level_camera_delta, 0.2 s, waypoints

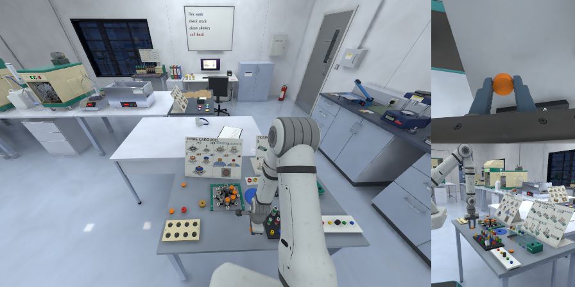R 191 797 327, 0 100 0, 4 0 100, 28. Base. Camera 858, 0 60 80, 100 0 0

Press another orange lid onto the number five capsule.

R486462533500499500488 B500500500
